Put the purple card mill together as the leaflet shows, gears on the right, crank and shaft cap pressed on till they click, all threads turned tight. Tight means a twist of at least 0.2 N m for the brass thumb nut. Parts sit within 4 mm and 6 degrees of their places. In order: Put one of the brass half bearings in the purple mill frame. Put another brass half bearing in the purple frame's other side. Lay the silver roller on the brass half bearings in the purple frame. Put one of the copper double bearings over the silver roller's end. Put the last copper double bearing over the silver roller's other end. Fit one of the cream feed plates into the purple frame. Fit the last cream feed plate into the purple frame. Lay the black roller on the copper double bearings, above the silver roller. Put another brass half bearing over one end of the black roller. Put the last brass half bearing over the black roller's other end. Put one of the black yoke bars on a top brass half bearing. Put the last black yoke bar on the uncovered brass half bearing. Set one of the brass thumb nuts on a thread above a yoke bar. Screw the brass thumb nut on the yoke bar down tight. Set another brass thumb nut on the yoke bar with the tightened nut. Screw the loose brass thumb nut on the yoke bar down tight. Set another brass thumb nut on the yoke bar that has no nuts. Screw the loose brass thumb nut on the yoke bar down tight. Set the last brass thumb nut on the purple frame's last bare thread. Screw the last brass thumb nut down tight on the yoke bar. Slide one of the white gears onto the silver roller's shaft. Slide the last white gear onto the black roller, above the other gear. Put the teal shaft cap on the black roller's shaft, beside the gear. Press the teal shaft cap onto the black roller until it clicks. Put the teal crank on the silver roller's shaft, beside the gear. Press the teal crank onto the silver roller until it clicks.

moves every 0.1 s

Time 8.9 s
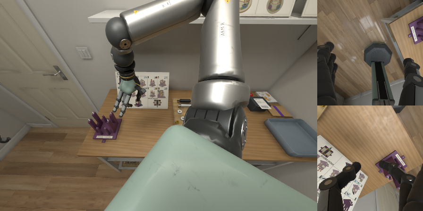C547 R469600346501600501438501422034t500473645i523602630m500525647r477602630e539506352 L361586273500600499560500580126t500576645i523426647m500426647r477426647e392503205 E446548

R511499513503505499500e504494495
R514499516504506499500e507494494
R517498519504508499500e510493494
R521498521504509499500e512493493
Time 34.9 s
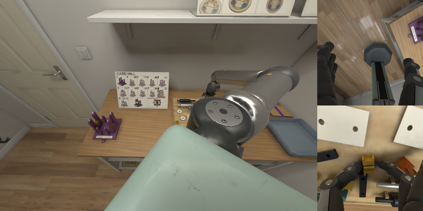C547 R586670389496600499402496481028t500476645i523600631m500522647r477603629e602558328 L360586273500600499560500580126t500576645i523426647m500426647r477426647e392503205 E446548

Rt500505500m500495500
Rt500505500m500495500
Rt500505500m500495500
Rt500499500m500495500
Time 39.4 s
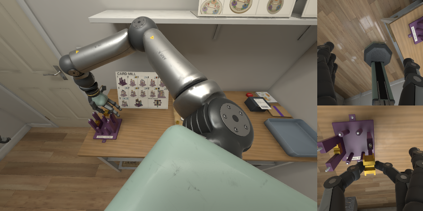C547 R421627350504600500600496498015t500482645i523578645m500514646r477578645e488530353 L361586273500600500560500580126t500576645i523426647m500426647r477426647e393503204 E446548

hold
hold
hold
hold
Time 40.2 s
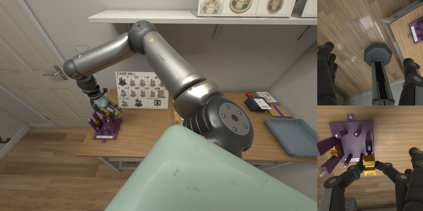C547 R421632350504600500600496498015t500482645i523578645m500514646r477578645e488532353 L361586273500600500560500580126t500576645i523426647m500426647r477426647e393503204 E446548

R503506499500501500500
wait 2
R501499499
hold
R501499499
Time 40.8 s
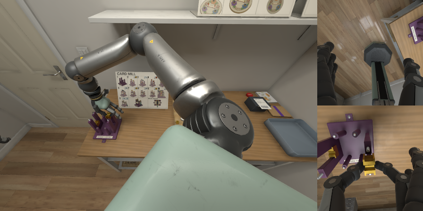C547 R422633350504600500600496497015t500482645i523578645m500514646r477578645e488533353 L361586273500600500560500580126t500576645i523426647m500426647r477426647e393503204 E446548

hold
R502499499
hold
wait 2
R501500499
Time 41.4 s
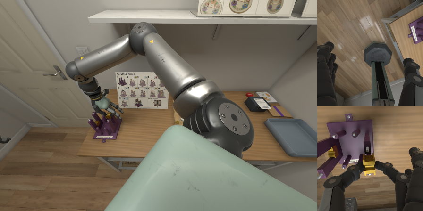C547 R422634350504600500600496497015t500482645i523578645m500514646r477578645e488533354 L361586273500600500560500580126t500576645i523426647m500426647r477426647e393503204 E446548

R500503499
R500505499
R501507499
R502514499
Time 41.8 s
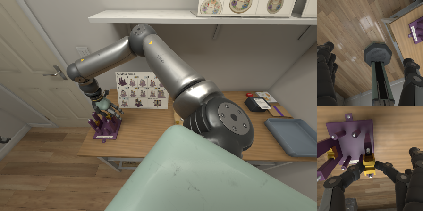C547 R422636350504600500600496497015t500482645i523578645m500514646r477578645e487535354 L361586273500600500560500580126t500576645i523426647m500426647r477426647e393503204 E446548

R501522499
R501527499
R501529499
R501528499
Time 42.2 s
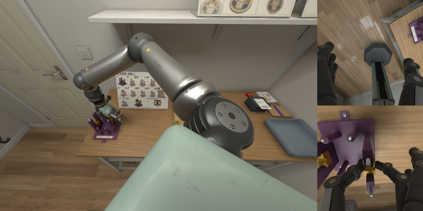C547 R422648350505600500600495497015t500482645i523578645m500514646r477578645e485542354 L361586273500600500560500580126t500576645i523426647m500426647r477426647e393503204 E446548

R502525499
R501517499
R501511499
hold
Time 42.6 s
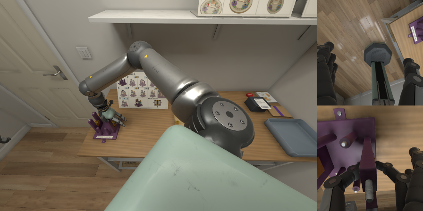C547 R422656350504600500600496497015t500482645i523578645m500514646r477578645e483547354 L361586273500600500560500580126t500576645i523426647m500426647r477426647e393503204 E446548

hold
hold
hold
R501499499t500514494m500481491
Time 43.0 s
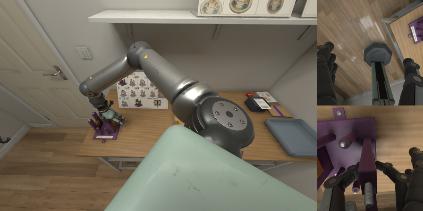C547 R422657350504600500600496497015t500482645i523578645m500514646r477578645e483547354 L361586273500600500560500580126t500576645i523426647m500426647r477426647e393503204 E446548

Rt500505499m500493498
Rt500499500m500500501
Rm500501500
hold
R502497500t500499500m500500499
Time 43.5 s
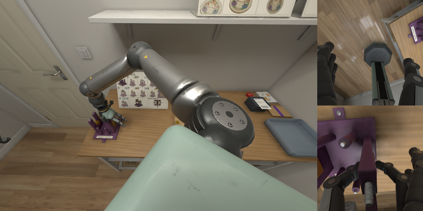C547 R422657350504600500600496497019t500480645i523578645m500516647r477578645e483547354 L361586273500600500560500580126t500576645i523426647m500426647r477426647e393503204 E446548

R501486500t500497499m500502499
R501473499t500493500i500508496m500508500r500508496e501483498
R501461498t500493500i500514492m500509500r500514493
R502454499t500495500i500517489r500514492
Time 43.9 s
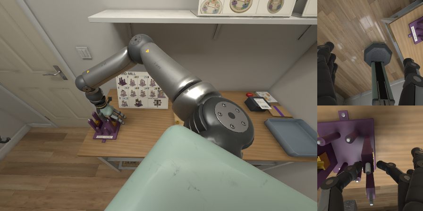C547 R422646350504600500600496497029t500475645i523584642m500522647r477584642e486540354 L361586273500600499560500580126t500576645i523426647m500426647r477426647e393503204 E446548

R504451501t500498500i500516489r500513491
R510456503500502500500i500512491r500512491
R529471510500509500500
R547491514500515499500i500504497
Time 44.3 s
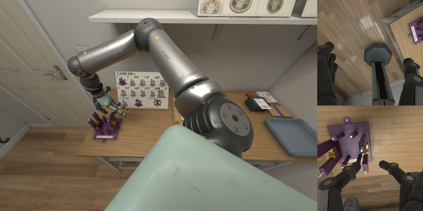C547 R428629352504600500600496491035t500473645i523600631m500525647r477599632e495531357 L361586273500600500560500580126t500576645i523426647m500426647r477426647e393503205 E446548

R553514510499518500500r500503497
R550532503499518500500e537518517
R546541499500518500500e530522513
R544542498500518500500e530524511
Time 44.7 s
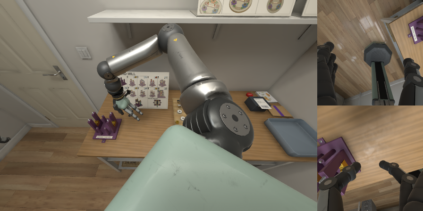C547 R449640354503600499594496465035t500473645i523602629m500525647r477602629e513537364 L361586273500600499560500580126t500576645i523426647m500426647r477426647e392503204 E446548

R548538501500518500500
R551531507500519500500e544526508
R555523514500519500500e554524505
R557515520501518500500e556520499
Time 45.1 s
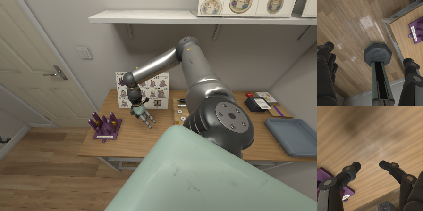C547 R468654356503600498582496443035t500473645i523602629m500525647r477602629e534548367 L361586273500600500560500580126t500576645i523426647m500426647r477426647e393503204 E446548

R557507525501518500500e559513494
R556501527500518500500e557509489
R555498528500517500500
R555499527500517499500
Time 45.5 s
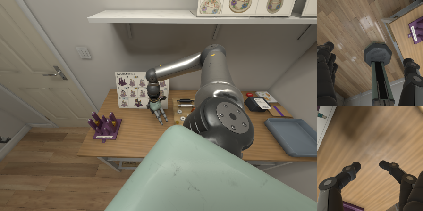C547 R495657369501600497561497421035t500473645i523602629m500525647r477602629e560553362 L361586273500600499560500580126t500576645i523426647m500426647r477426647e392503204 E446548

R555499528501517499500
R556499529501517499500
R556499529501517500500
R555499528501517500500
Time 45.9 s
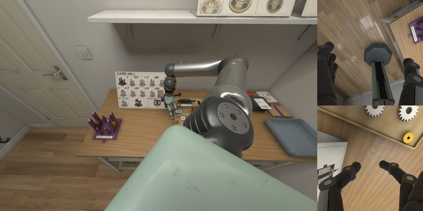C547 R519657382501600497538497408035t500473645i523602629m500525647r477602629e579559352 L361586273500600499560500580126t500576645i523426647m500426647r477426647e392503204 E446548

R555499528501517499500
R554498528501517499500e516501488
R554498527500517499500e512495490
R551499525500516499500
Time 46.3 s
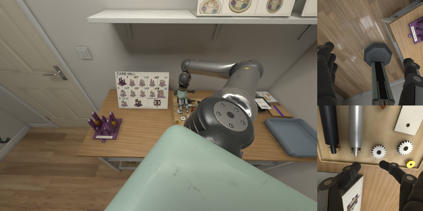C547 R543657395500600496513496401035t500473645i523602629m500525647r477602629e588560345 L361586273500600499560500580126t500576645i523426647m500426647r477426647e392503205 E446548

R542499521501513499500
R529498514501509500500
R515498507e499495502
hold
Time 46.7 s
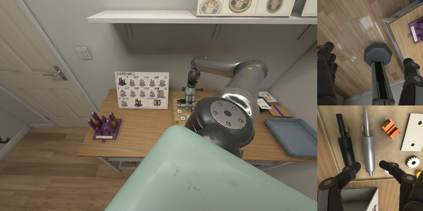C547 R556657402499600497499497400035t500473645i523602629m500525647r477602629e589559343 L360586273500600499560500580126t500576645i523426647m500426647r477426647e391503204 E446548

R500499498501500499500
hold
hold
hold
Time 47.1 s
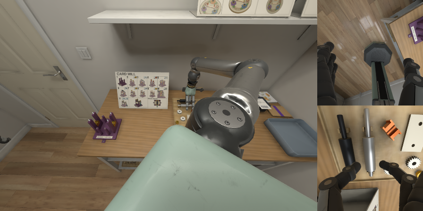C547 R557657402500600497499497400035t500473645i523602629m500525647r477602629e590559343 L361586273500600499560500580126t500576645i523426647m500426647r477426647e392504205 E446548

hold
R499498499
hold
hold
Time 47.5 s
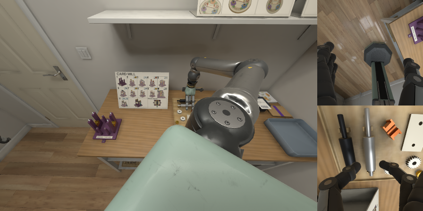C547 R556657402500600497499497400035t500473645i523602629m500525647r477602629e589559344 L360586273500600499560500580126t500576645i523426647m500426647r477426647e392504204 E446548

R500499498
hold
hold
R501508497t500499500m500502500
R502516496
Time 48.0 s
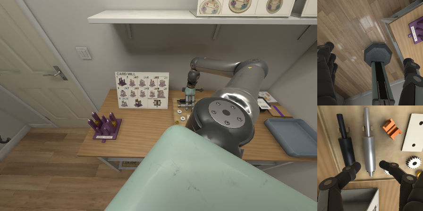C547 R556659402500600497499497400035t500473645i523602629m500525647r477602629e589559344 L361586273500600499560500580126t500576645i523426647m500426647r477426647e392504205 E446548

R502517496
R502515497
R501513498
R501512498
